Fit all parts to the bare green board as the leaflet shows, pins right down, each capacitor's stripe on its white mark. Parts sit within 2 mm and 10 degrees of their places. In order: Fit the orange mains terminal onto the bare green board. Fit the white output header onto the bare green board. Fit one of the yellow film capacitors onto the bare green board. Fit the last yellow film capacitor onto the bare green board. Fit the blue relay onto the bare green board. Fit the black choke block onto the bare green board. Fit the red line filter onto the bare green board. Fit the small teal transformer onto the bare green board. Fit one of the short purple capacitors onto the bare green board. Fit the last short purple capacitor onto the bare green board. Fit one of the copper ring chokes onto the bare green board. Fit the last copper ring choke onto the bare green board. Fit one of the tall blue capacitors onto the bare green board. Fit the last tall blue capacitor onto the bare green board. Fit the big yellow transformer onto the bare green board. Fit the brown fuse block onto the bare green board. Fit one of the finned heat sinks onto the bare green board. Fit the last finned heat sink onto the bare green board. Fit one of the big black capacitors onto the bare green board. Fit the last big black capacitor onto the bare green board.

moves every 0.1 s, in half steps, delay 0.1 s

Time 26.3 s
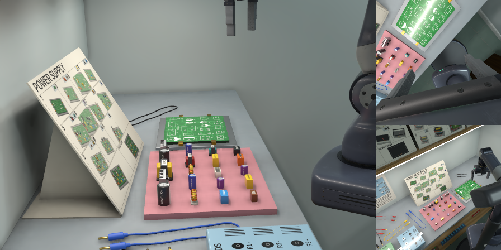C517 R533543595501600500553499585110e610484560

hold
R501504496500502500500
R499510487500506500500
R497520472500514500500
R495532457500522500460
R494544440500530500460
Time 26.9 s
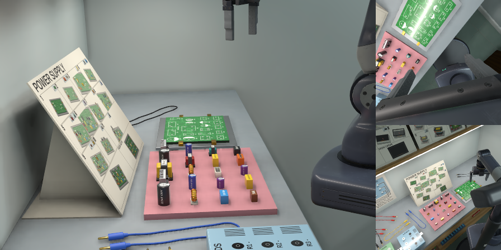C517 R532546590501600501559499581105e611484559

R492552429498534501460
R492558423498538501460
R492558423498538501460
R490558423500538500460
R490558423500538500462
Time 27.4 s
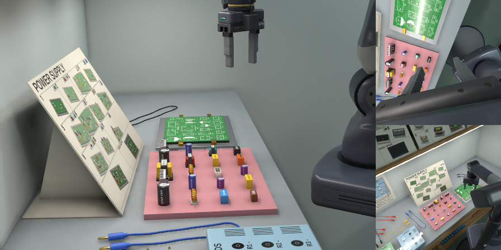C517 R530561571501600500582499557060e612484559

R491560421498538501500
R492558423498538501500
R490560423498538501500
R490562423498538501500
R491560427498536499500
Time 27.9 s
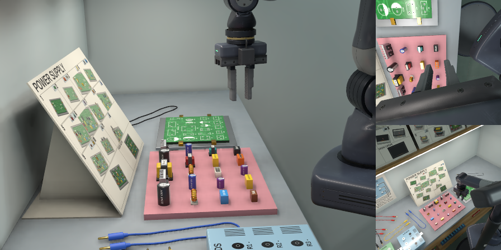C517 R527578549500600500597500524027e605484559

R492554438498532499500
R495544457499522502500
R499532475499512502500
R499518489
R501506498498502499500
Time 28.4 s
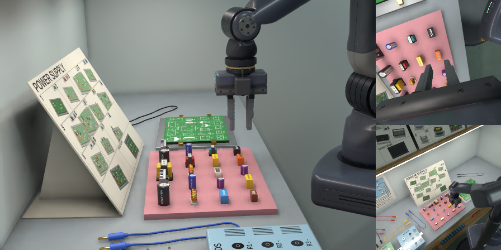C517 R525590536500600501600500503027e595486555

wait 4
R499498502
R501498502
R501498502
R501498502
hold
hold
R502530501502500501500
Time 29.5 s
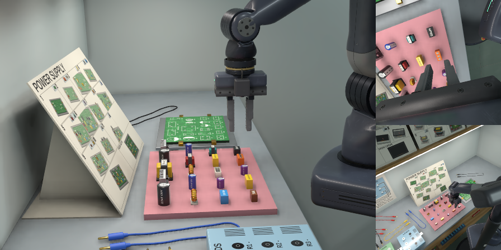C517 R525591536500600500600500502027e594486555

R502558501
R502556501
R502538501
R502532501
R500532500
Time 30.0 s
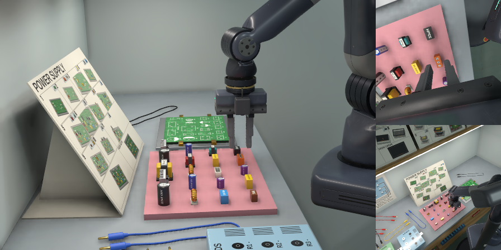C517 R526602536500600501600500502027e588487553

R502528501
R502520501
R501510502
R501506502
hold
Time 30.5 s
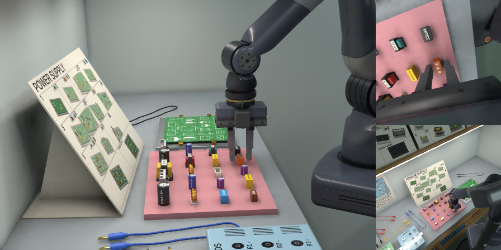C517 R526608536500600501600500502027e583489552

hold
R500498500500500500473
hold
hold
hold
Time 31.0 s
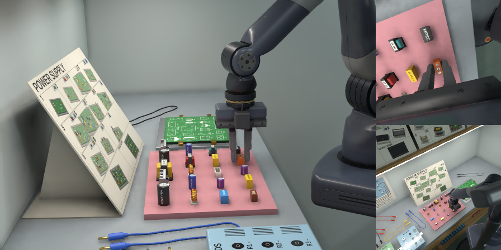C517 R525609536500600501600500502015e583489552

hold
hold
R501498502
R501490502
R501478502
R501460504
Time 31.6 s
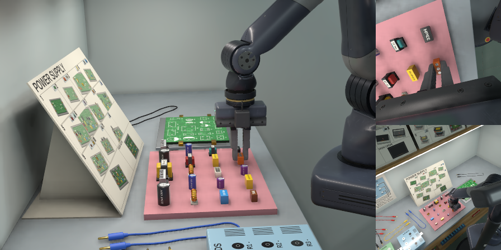C517 R525607536500600501600500502013e583489552

R501444513
R497440532
R493446554
R490460576
R487474592
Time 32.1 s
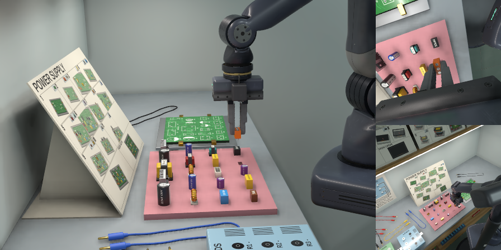C517 R524593545500600501600500502013e592486556

R483486599500502500500
R483496599
R485506600
R486514596
R488526582
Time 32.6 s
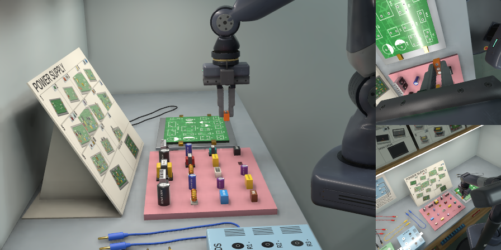C517 R520592571500600500600500501013e591486561

R489536563501502502500
R494538538
R498530516
R501520504
R502510501
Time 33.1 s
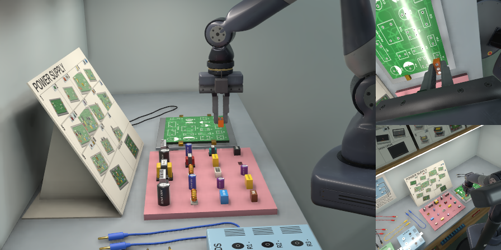C517 R518600583500600500600500500013e583489566

hold
R502500501
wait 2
R500500500
R499502502
R499504502
R499508502
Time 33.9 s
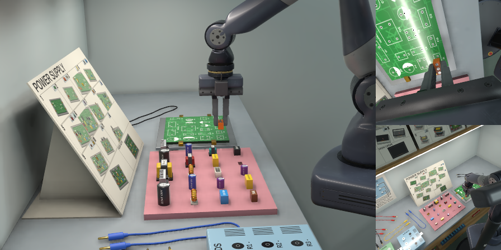C517 R518601583500600500600500501013e582489567

R500508500
R502508501
R502508501
R502510501
R502510501
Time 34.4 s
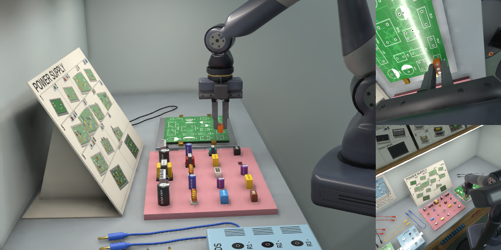C517 R518604583499600500600501501013e581490567

R502510501
R502508501
R500508500
R500508500
R502508501
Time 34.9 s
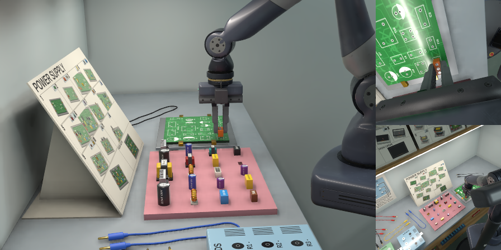C517 R518607583499600500600501501013e579490567

R502506501
hold
hold
R502500501
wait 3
R502500501500500500510
R502500501500500500509
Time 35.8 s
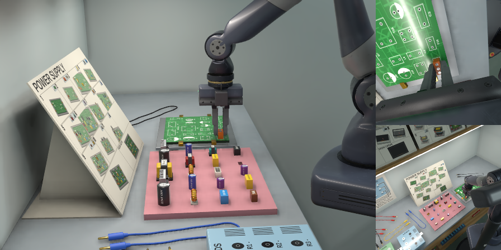C517 R518608583499600500600501501013e578491568

hold
hold
R500494500
R499488502
R501476498
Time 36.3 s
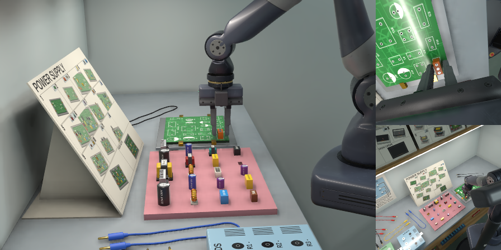C517 R518607583500600500600500501022e578490568

R501458490
R499450473
R498454446
R495464422500498500504
R492476407
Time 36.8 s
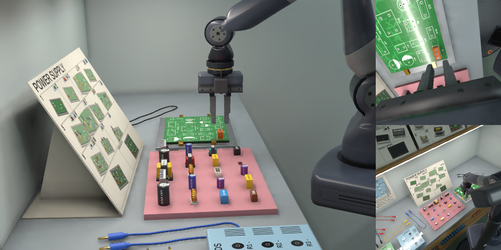C517 R517597576499600500600501501022e585488564

R492486400
R492492400498500499500
R492496400
R492500400498498499500
R494502401
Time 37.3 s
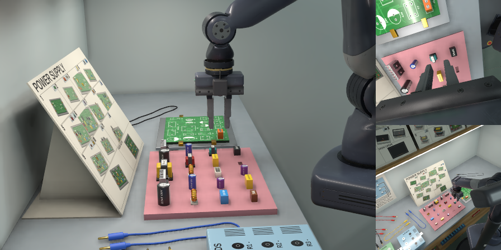C517 R514593549499600501600501501026e585488557

R492504400
R492508407498500499500
R495512422498498499500
R496516441
R499518466
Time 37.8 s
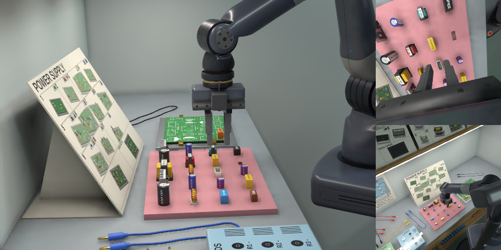C517 R512595524500600501600500503026e579490548

R499516487
hold
hold
R502498501
hold
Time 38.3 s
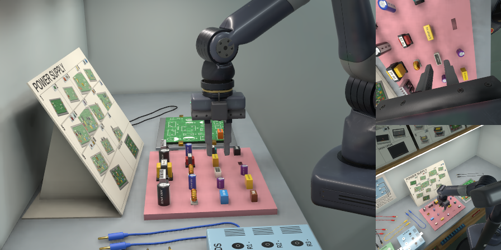C517 R512598519500600500600500503026e577492546

R500504500
R499516502
R499526502
R499534502502500499500
R501534502
R501528502
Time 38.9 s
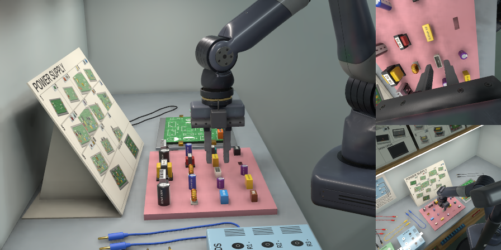C517 R511604519500600501600499503026e574493544

R501520502
R502512501
R502504501
hold
R499500502499500502474
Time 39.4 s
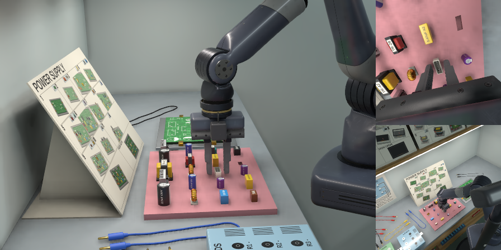C517 R511609519501600501600499503026e571495543

hold
R502498501
R502498501
hold
R501490502
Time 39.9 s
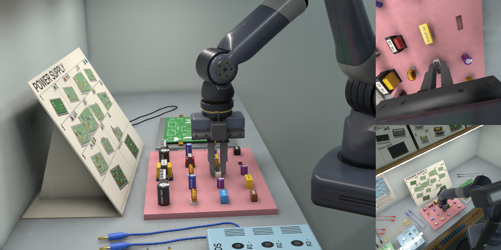C517 R511609519500600501600500503012e571495543

R501478502
R501460511
R503444526
R506444555
R506454583
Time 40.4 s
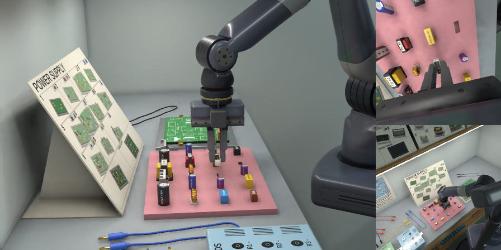C517 R511601522500600501600500503012e576492546

R505468601
R508478608500502500500
R507486610
R507490612
R507494612
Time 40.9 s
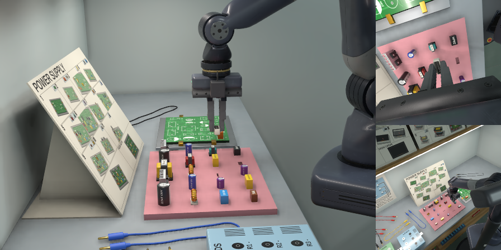C517 R513593548500600500600500502012e584488556

R508496614
R507498612
R506498614
R507500610502502501500
R507504612
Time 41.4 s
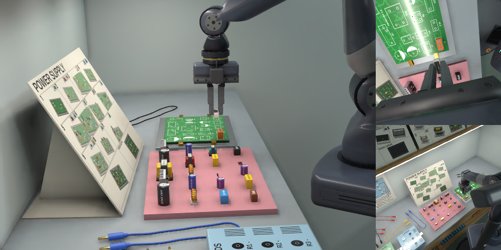C517 R515592578500600500600500502012e586488564

R507506612
R505508611
R505512611
R505518611
R505526601500502500500
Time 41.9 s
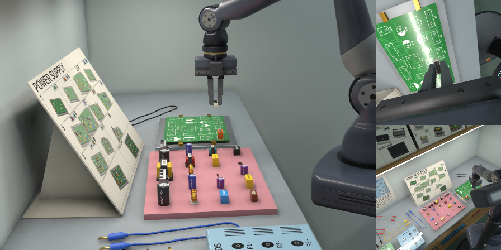C517 R516593608500600500600500501012e581490575

R506536591
R504540561
R501540534
R501528513
R501516502
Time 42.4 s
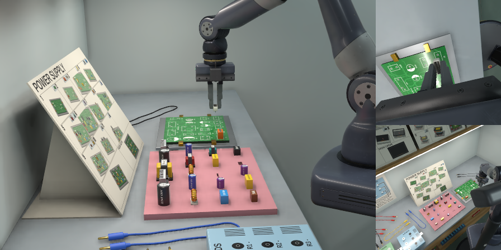C517 R517603628500600499600500501012e574496587

hold
hold
hold
R502500501
hold
hold
R502500499
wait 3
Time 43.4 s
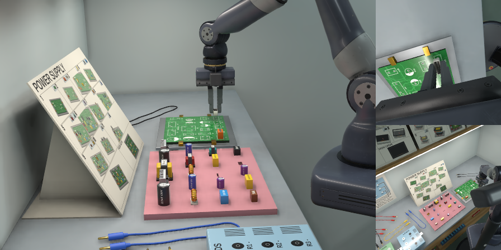C517 R518605629500600500600500501012e573497587

R504500501
R506502500
R504504499
R502506501
R502508501
R502508501
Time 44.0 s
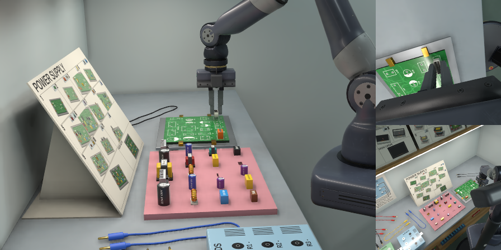C517 R518607629500600500600500501012e573497588

R502508501
R502508501
hold
R502502501
hold
hold
R502500501
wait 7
R502500501500500500510
R502500501500500500509
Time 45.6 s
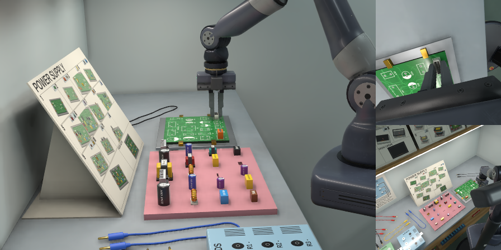C517 R518608629500600500600500501012e572498588

hold
hold
R501496498
R501490498
R501480498
R501464490
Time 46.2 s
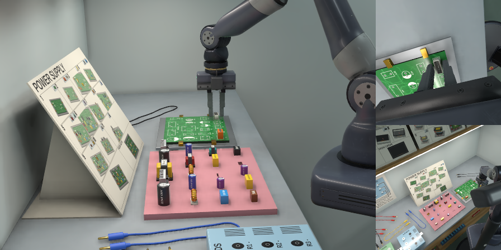C517 R518608629500600499600500501021e572498588

R499452473
R498454446
R496462418500498500505
R496474401
R495482397
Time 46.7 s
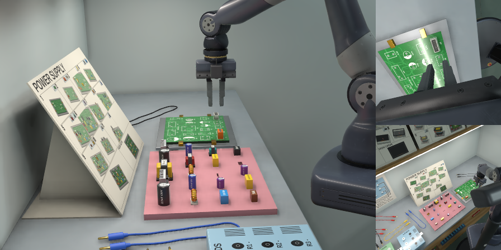C517 R517597617500600500600500501022e578492579

R494488393
R494492395
R494496395
R492496392498498499500
R492498392
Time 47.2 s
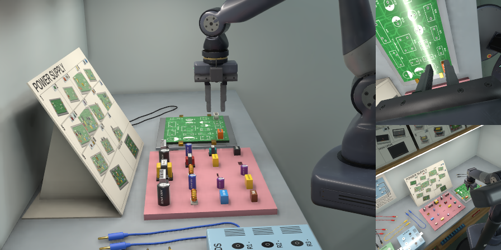C517 R515594588500600501600500501026e584489568

R494500393
R494500393
R494500395
R493504396
R493506396498498499500
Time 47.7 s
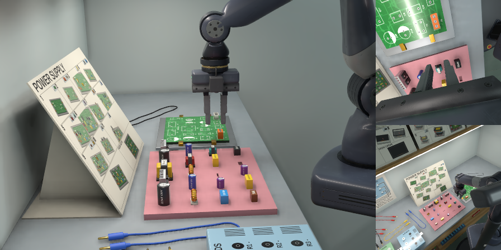C517 R513594559500600501600500502026e584488559

R492510409
R494514424
R497516449
R499516475
R500512492
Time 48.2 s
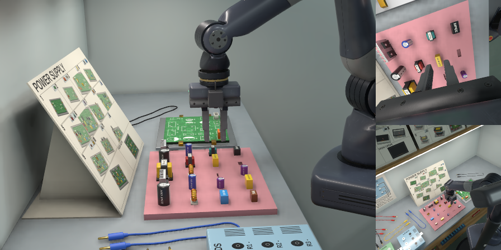C517 R511597537500600501600500503026e579490552

hold
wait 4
R501498502
hold
hold
R501510502
